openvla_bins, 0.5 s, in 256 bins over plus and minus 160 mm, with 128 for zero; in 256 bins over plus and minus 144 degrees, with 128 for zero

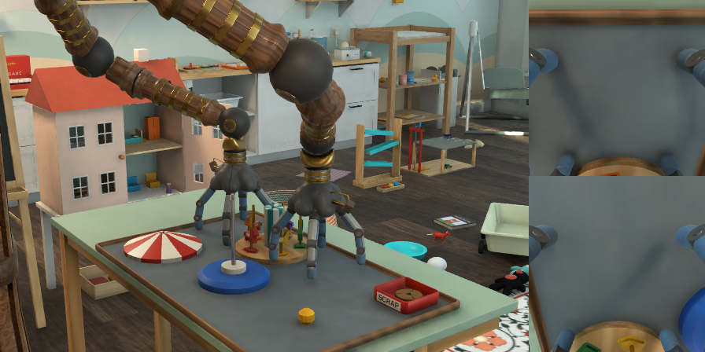R 121 184 1741, 1 97 24, -98 -3 18, 180, tips 0 -100 179, 99 0 179, 0 100 179, -99 0 179. L -77 135 2016, 0 96 27, 18 -26 95, 180, tips 0 100 179, 100 0 179, 0 -100 179, -101 0 179. Camera 679, -1 -97 -26

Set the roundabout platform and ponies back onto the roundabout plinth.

126 133 132 128 128 128 236 128 128 128 128 128 128 128 128 128 128 128 128 132 128 126 128 128 128 235 128 128 128 128 128 128 128 128 128 129 128 128
